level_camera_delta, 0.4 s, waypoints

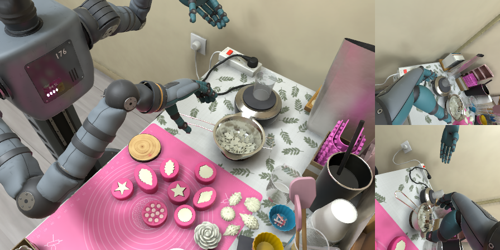R 20 553 459, 53 84 -7, 45 -21 87, 75, tips 15 2 125, 21 92 125, 4 92 125, -12 93 122, -28 94 107. L 62 474 733, 34 39 -85, -80 -35 -48, 96, tips 15 12 123, 21 -106 124, 4 -106 125, -13 -107 122, -28 -104 102. Camera 729, 0 79 61, 100 0 0

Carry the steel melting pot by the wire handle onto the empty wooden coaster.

R512536544454477490499t500500500i500500500m500500500r500500500l500500501 L500500500500500500500
